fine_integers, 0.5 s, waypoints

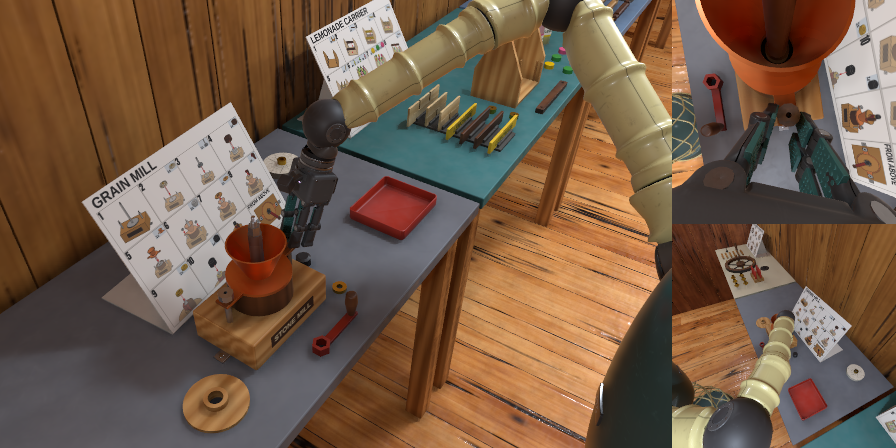R 760 -207 147, 19 24 -95, 77 -64 -1, 26. Base. Camera 398 615 903, 25 -73 -63, -95 -33 0
76002,-20726,14685,-26950,-12599,-4153,2633,0,0,0

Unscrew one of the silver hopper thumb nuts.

77755,-21170,14648,-18439,-22120,-2887,27,3,0,1
